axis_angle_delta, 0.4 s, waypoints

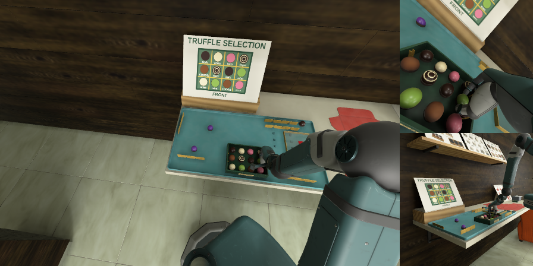R 405 321 31, 0 0 -100, 76 65 0, 15, tips 15 26 124, 16 68 125, 7 44 66. Base. Head 55 58. Camera -21 230 797, 30 43 -85, 82 -57 0

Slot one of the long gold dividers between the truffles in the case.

position: 0.0 0.0 0.4; rotation: 0.38 0.40 0.84 0.3; gripper: 1.8; thumb: 0.0 -0.2 0.0; index: 0.0 0.2 0.0; middle: 0.0 0.0 0.0
base: 0.0 0.0 -0.1
head: -0.1 0.0
